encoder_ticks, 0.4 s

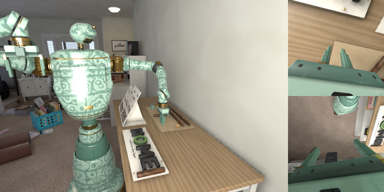R joints 127 58 -84 123 -110 137 -161, 330 -245 459, 0 -1 -100, 0 100 -1, 110. L joints 78 80 -106 103 -120 69 -95, 357 465 73, -1 0 -100, -98 20 1, 30. Torso joints 368. Base. Camera 1157 -35 548, -87 39 -29, 41 91 -1
3488,2710,1091,3445,802,3604,214,110,2937,2962,841,3216,679,2837,969,30,368,0,0,2048

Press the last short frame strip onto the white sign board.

3488,2710,1091,3445,802,3604,214,110,2913,3055,836,3264,678,2801,940,30,368,0,0,2048
